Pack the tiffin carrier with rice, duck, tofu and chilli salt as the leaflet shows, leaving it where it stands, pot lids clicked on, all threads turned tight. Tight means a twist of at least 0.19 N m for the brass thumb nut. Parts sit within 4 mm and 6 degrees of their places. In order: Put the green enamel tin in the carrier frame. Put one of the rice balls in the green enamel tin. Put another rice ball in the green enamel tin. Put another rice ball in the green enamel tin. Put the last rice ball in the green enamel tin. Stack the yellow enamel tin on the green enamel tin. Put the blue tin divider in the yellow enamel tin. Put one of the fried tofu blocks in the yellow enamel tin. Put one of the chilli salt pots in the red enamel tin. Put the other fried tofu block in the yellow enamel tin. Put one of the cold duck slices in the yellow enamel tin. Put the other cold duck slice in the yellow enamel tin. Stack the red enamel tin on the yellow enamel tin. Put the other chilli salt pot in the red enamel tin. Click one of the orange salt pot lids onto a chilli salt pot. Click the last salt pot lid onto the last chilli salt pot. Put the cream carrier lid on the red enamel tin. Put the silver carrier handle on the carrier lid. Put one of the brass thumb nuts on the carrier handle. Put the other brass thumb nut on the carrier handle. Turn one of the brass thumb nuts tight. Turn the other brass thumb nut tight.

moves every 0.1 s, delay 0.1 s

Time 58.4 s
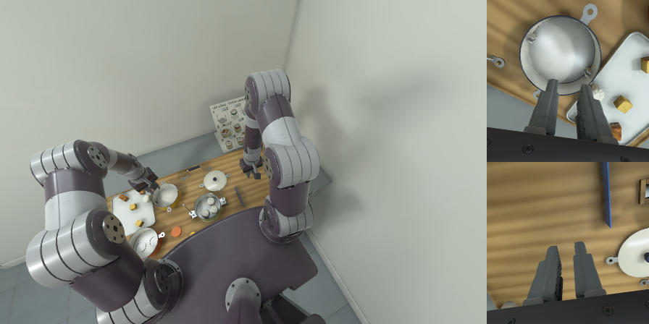C558 R508686346500600499409500459019e512560332 L394687329500600500430500428022e413574293

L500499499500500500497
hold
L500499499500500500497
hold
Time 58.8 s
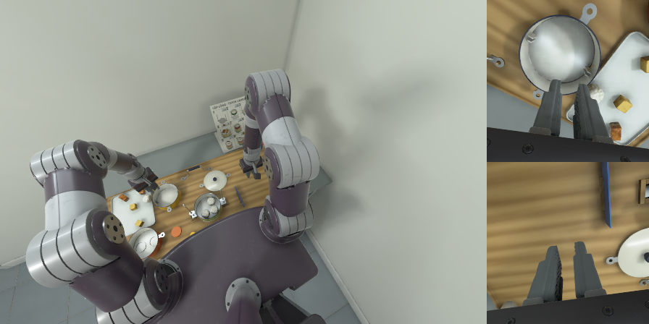C558 R508686346500600499409500459019e512560332 L394687328500600500430500428016e413574293

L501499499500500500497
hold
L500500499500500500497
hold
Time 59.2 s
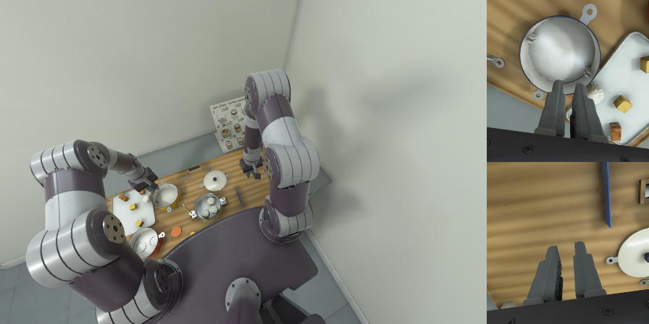C558 R508686346500600499409500459019e512560332 L394687328500600500430500428009e413574293

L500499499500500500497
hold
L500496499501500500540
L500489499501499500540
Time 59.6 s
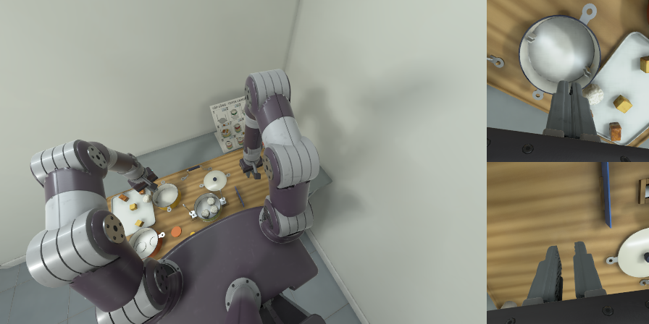C558 R508686346500600499409500459019e512560332 L394687328500600500430500428023e413574292

L496486499500498500529
L486491498500496500500
L474504497500492500500
L462521496500489500500
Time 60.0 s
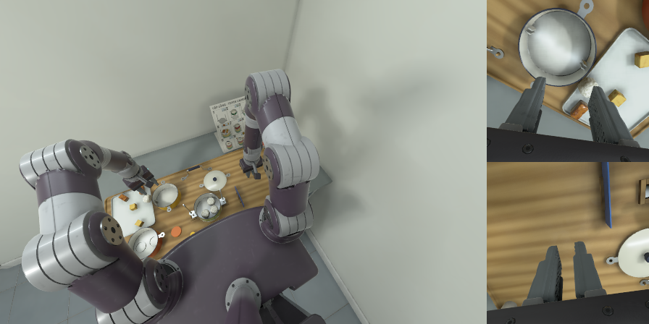C558 R508686346500600499409500459019e512560332 L388684328500600500435500424052e410573291

L458532496500487500500
L464536496500488500500
L474533497500490501500
L487524497500493501500
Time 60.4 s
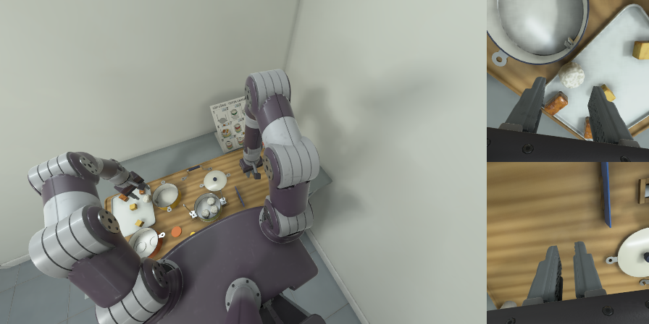C558 R508686346500600499409500459019e513560332 L373699327501600500449500414052e400588292

L495515498501496501500
hold
hold
hold
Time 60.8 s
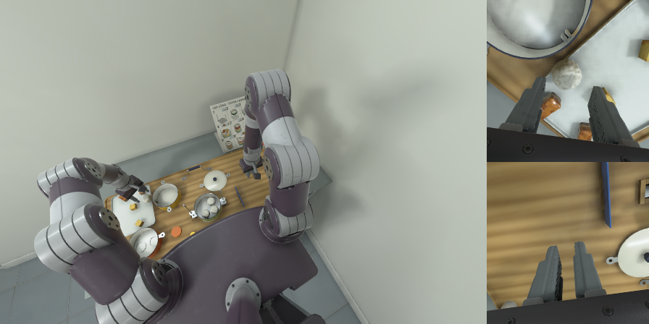C558 R508686346500600499409500459019e513560332 L371703327500600500452500412052e398591293

hold
L500506500
L501514500500500501500
L501523500
L500526501
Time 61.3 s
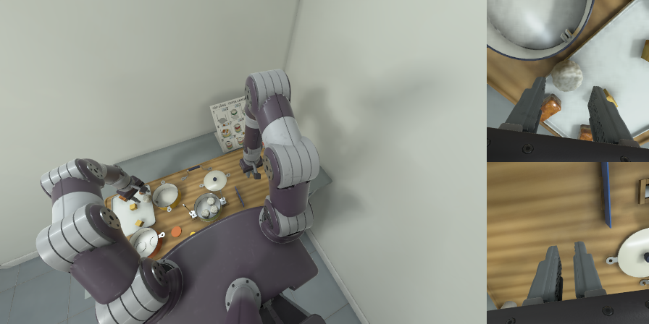C558 R508686346500600499409500459019e513560332 L371707327499600500452500412052e398596294

L500523500
L501515499
L501508499
L501503499
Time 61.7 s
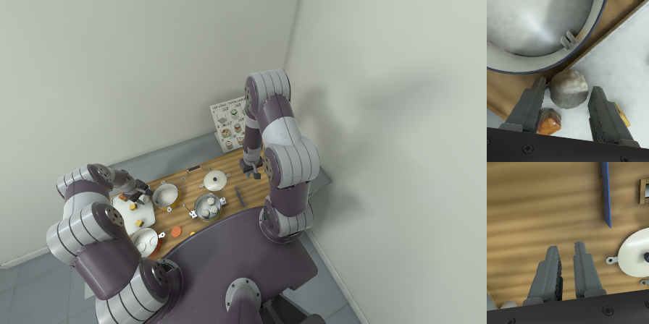C558 R508686346500600499409500459019e513560332 L371716327500600500452500412052e397603295

hold
hold
L500499499500500500497
L500499499500500500496
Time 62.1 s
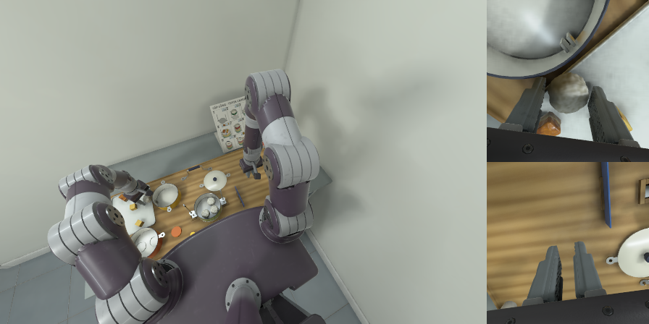C558 R508686346500600499409500459019e513560332 L371716328499600500452500412049e397603295

hold
L501499499500500500497
hold
L501499499500500500497
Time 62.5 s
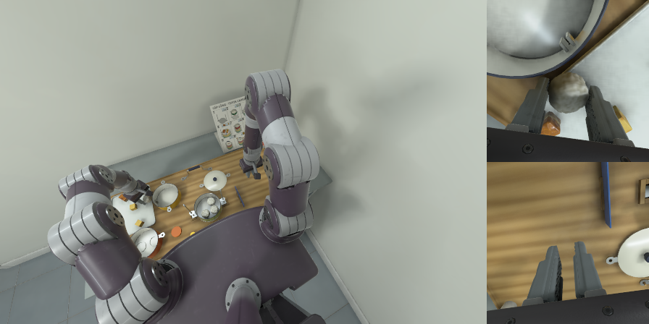C558 R508686346500600499409500459019e513560332 L371716327499600500452500412045e397603295

hold
hold
hold
L501499500500500500497
L501499500500500500496
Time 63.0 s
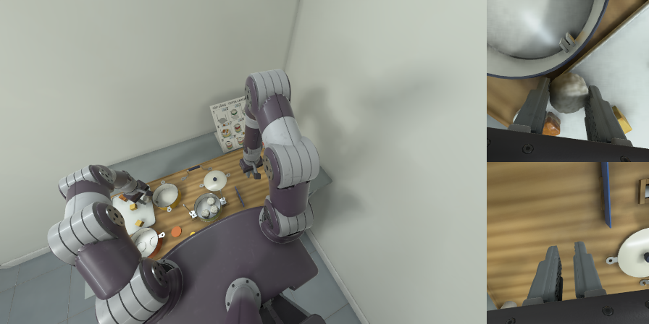C558 R508686346500600499409500459019e513560332 L371716327499600500452500412042e397603295

L500499499500500500509
hold
hold
hold
L501489500
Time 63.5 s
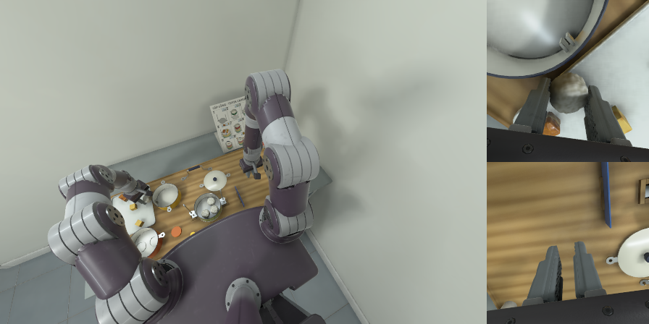C558 R508686346500600499409500459019e513560332 L371716327500600500452500412042e397603295

L501479500
L501470499
L502466499
L509467502500499500500
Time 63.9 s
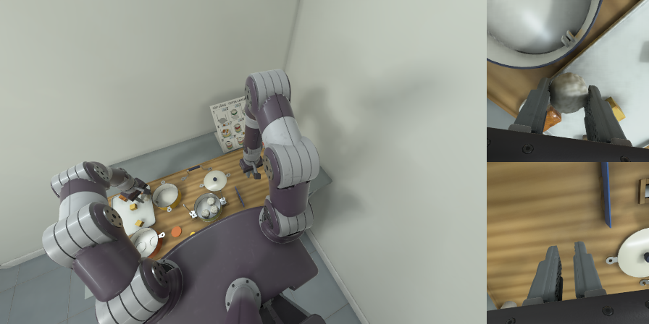C558 R508686346500600499409500459019e513560332 L372707327499600500452500412042e398593293

L520471504
L537472505500498500500
L551472505500497499500
L559474502500497499500
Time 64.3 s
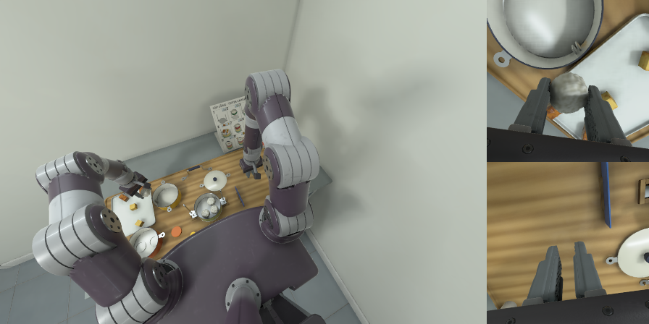C558 R508686346500600499409500459019e513560332 L383695329498600501454500411042e408580294

L562477498499498499500
L563482494499498499500
L564486491500497499500
L564491488500497499500
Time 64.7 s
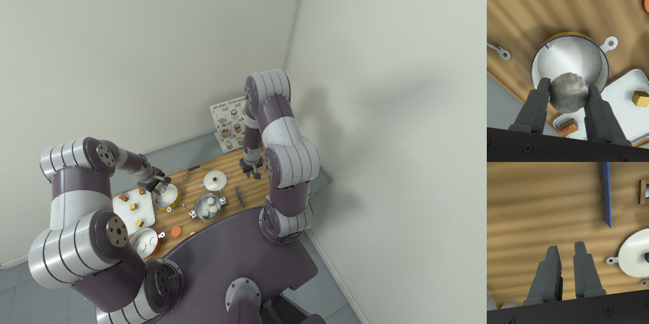C558 R508686346500600499409500459019e512560332 L408686328498600501458500409042e424569293

L565496485500497499500
L563505483500497499500
L558515482500497498500
L544526484499498498500
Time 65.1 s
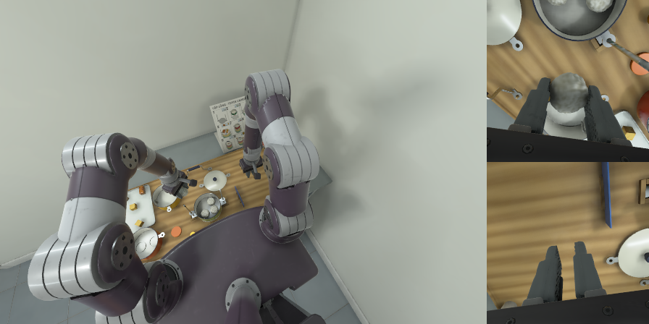C558 R508686346500600499409500459019e512560332 L435687322498600501462500408042e440567293

L529533488500498499500
L516529493
L507519495
L502509497
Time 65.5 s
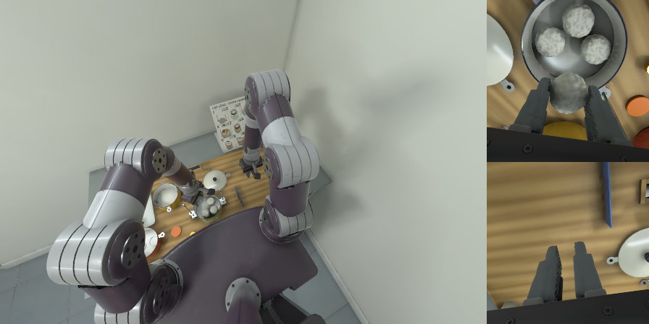C558 R508686346500600499409500459019e512560332 L446699318499600500464500407042e445576297

hold
hold
hold
hold
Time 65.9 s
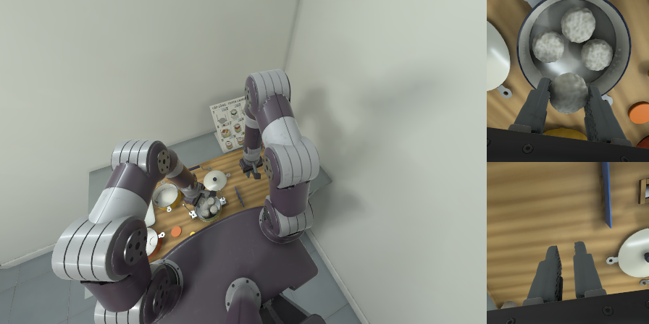C558 R508686346500600499409500459019e512560332 L446700317499600501464500407042e445577297

hold
hold
L499500499
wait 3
L500506499
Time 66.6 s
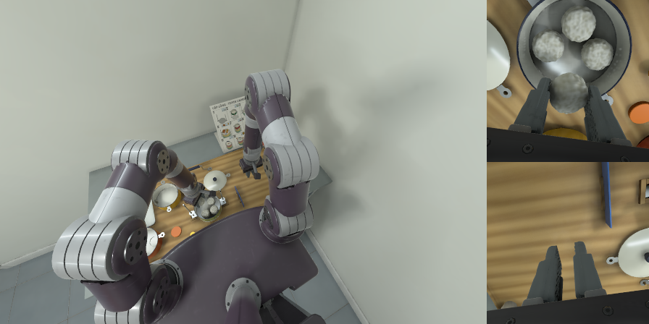C558 R508686346500600499409500459019e512560332 L446700318499600501464500407042e445577297

L500514499499500499500
L500523499
L500526499
L500523498
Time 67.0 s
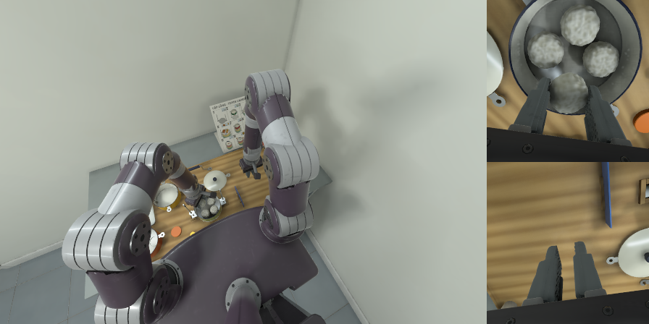C558 R508686346500600499409500459019e512560332 L446709318500600499464499407042e445585301

L500516499
L500508499
L500504499500500500510
hold
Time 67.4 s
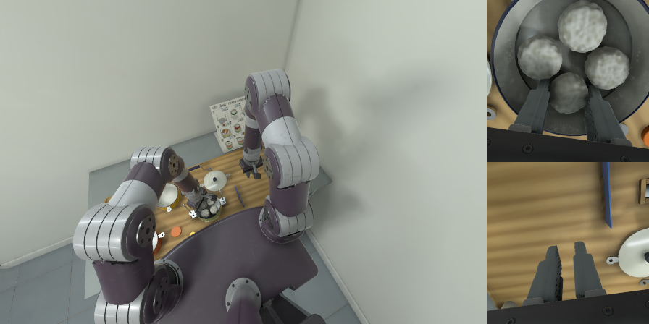C558 R508686346500600499409500459019e512560332 L446714318500600499464499407051e445590303

hold
hold
hold
L499499499501500500497
hold
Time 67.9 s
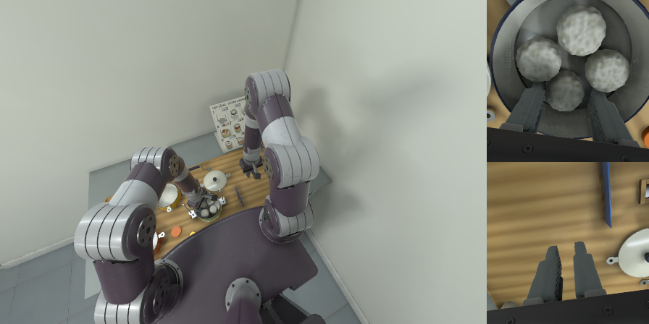C558 R508686346500600499409500459019e512560332 L446714318500600500464500407048e445590303

L499499499500500500497
hold
hold
hold
L500491499
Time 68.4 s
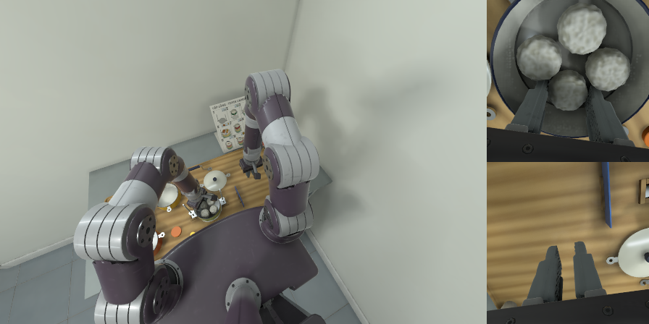C558 R508686346500600499409500459019e512560332 L446714318500600500464500407045e445590303

L499480499
L498465501501503500500
L495453503501506500500
L484451509500510500500
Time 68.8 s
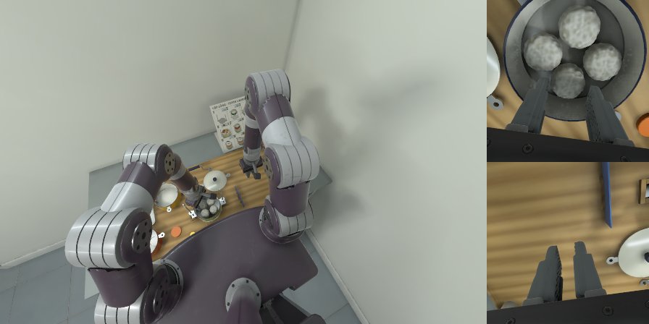C558 R508686346500600499409500459019e512560332 L445704318500600501461501408045e444577298

L471457515499514500479
L459468520499516500500
L450478522499517500500
L445487520500517501500
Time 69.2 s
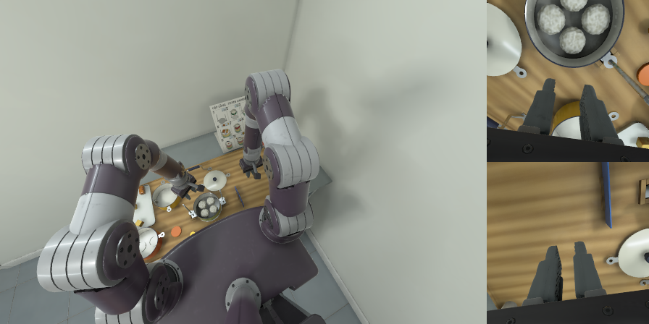C558 R508686347500600499409500459019e512560332 L432687325501600501444501417024e433568294

L442493516500517501500
L440499509500517501500
L440505502500517501500
L442511493500517501500
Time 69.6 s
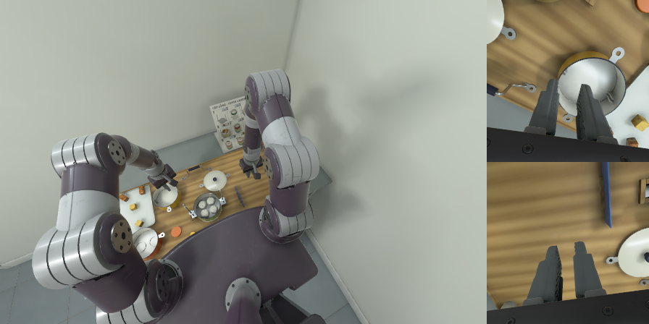C558 R508686346500600499409500459019e512560332 L408685331501600500425501434024e419572294

L445515485500516501500
L456518479500514501500
L468519477501512501500
L482517482500509501500
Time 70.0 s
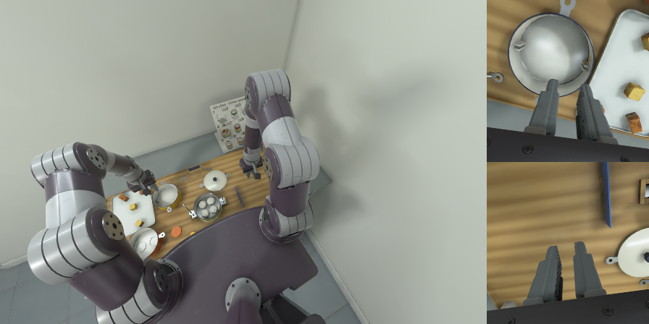C558 R508686346500600499409500459019e513560332 L388692326501600500412501452024e407579292

L492513489500506501500
hold
L500502498
L500500499
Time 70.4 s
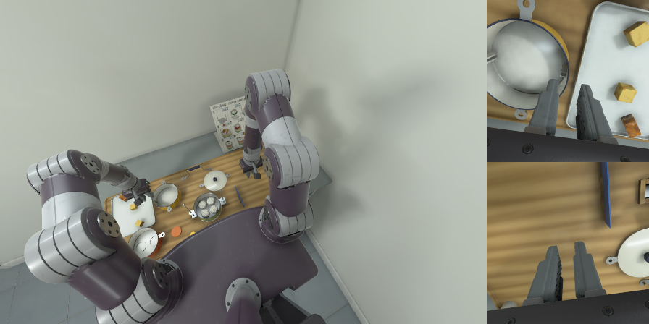C558 R508686346500600499409500459019e512560332 L384697322500600500409500459024e405581291

hold
L500500499
L501506499
L501512499500500501500
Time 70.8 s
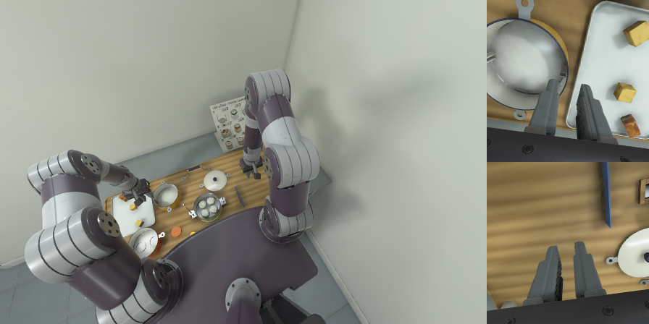C558 R508686346500600499409500459019e512560332 L384698322500600500409500459024e404582292

L500520500
L500524500
L501520499
L501513499
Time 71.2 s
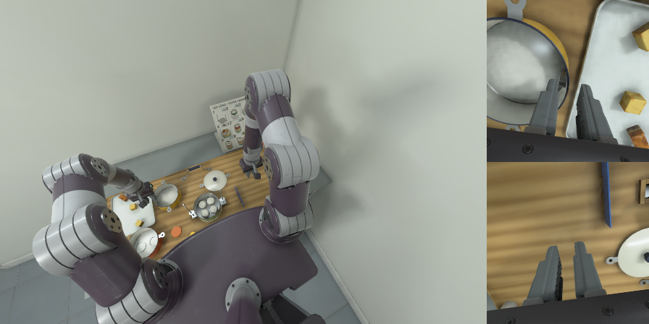C558 R508686346500600499409500459019e513560332 L384707322500600500409500459024e403590294

L500507499
L500503499
hold
hold
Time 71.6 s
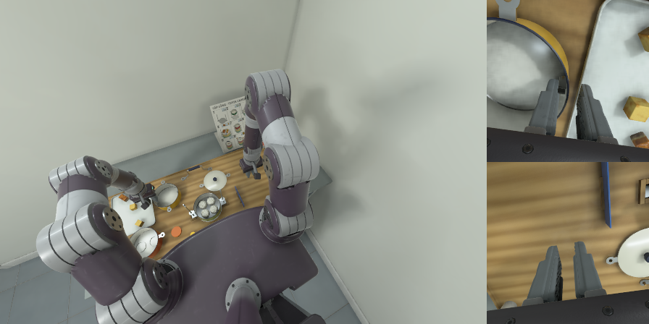C558 R508686346500600499409500459019e512560332 L384709322499600500409499459024e403591294

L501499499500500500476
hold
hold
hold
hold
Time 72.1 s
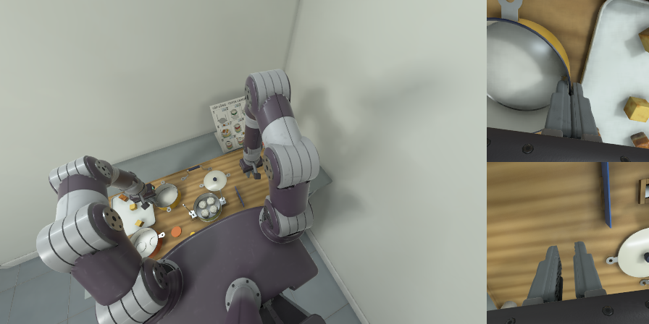C558 R508686346500600499409500459019e512560332 L384709322499600500409499459005e403591294

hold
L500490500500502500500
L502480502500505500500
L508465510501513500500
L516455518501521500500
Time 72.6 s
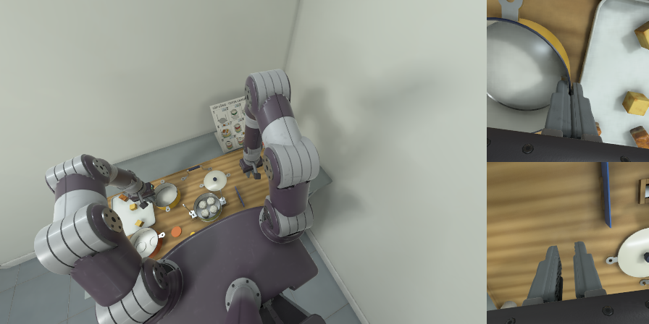C558 R508686346500600499409500459019e513560332 L385704323499600500407499464005e406585293

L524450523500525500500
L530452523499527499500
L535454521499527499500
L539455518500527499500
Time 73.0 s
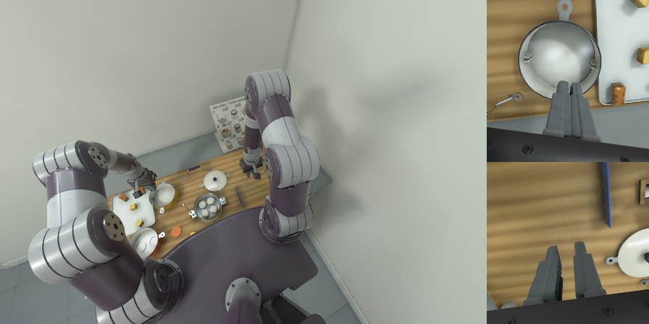C558 R508686346500600499409500459019e512560332 L395684332498600501400498500000e416571293

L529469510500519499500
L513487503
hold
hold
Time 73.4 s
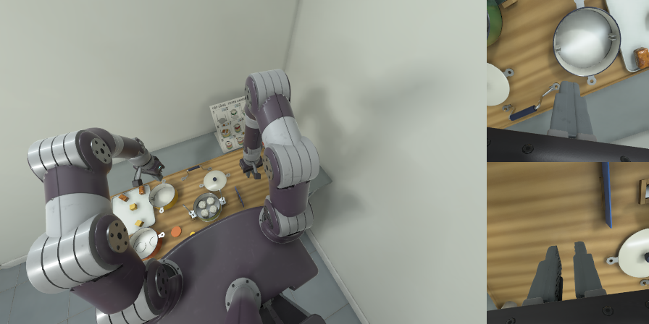C558 R508686346500600499409500459019e512560332 L404673336499600501402499522000e421566292

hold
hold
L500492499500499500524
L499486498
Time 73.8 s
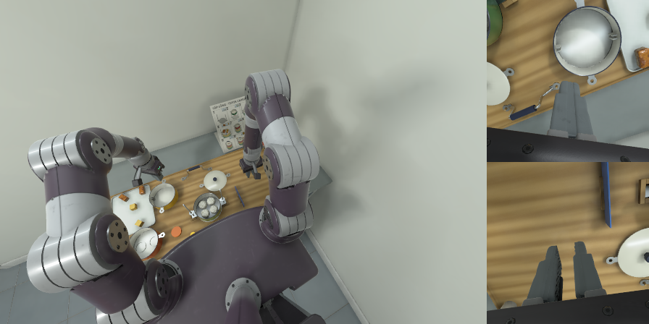C558 R508686346500600499409500459019e512560332 L404673336499600501402499521002e422565291

L492490495500497500500
L483499492500494500500
L472514488500490500500
L464527485500487500500
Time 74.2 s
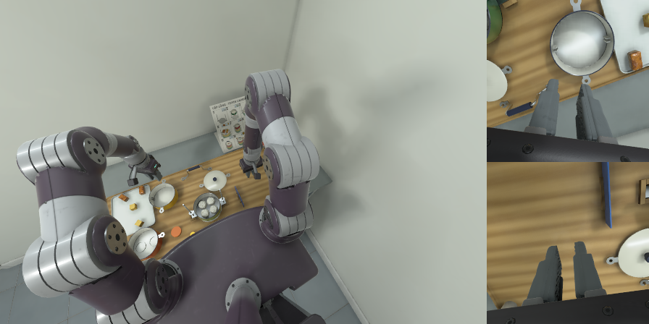C558 R508686346500600499409500459019e512560332 L399671334499600501401499515024e417565290

L461537483500485500500
L463540484500484500500
L470539487500486501500
L479533490500488501500
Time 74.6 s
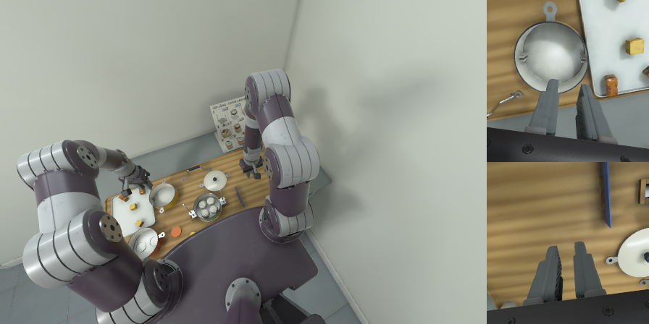C558 R508686346500600499409500459019e513560332 L384687328500600500400500493024e406578292

L488524493500492501500
L494515497501495501500
L499507499
hold
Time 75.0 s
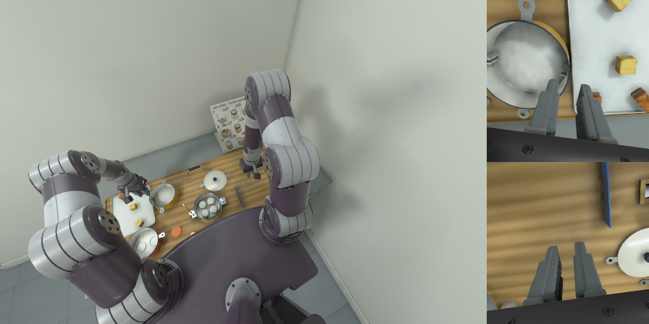C558 R508686346500600499409500459019e513560332 L379696326500600500402500483024e403584292

hold
hold
hold
L500506500
L500513500
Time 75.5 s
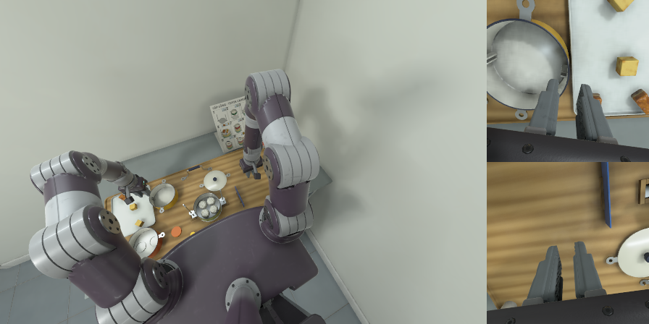C558 R508686346500600499409500459019e512560332 L379697326500600500402500483024e402585293

L500520499500499500500
L500524499
L501521499
L501513500
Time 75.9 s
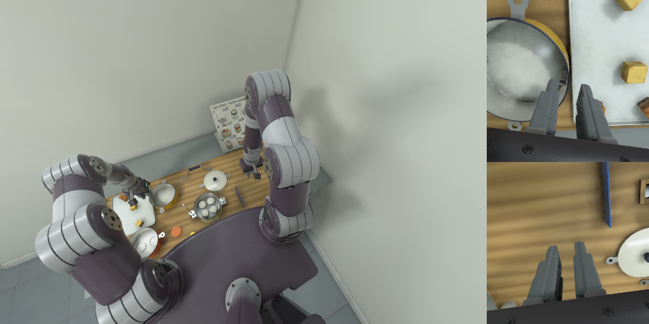C558 R508686346500600499409500459019e513560332 L378706326500600500402500482024e401592295

L501507499
hold
L500500499
hold
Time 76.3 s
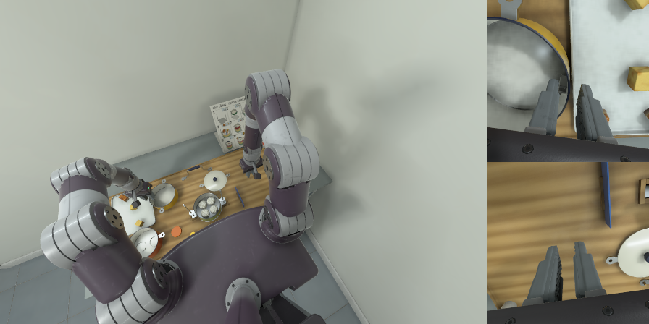C558 R508686346500600499409500459019e512560332 L378709326500600500402500482024e401594295

L500500499500500500476
hold
L501499499
hold
hold
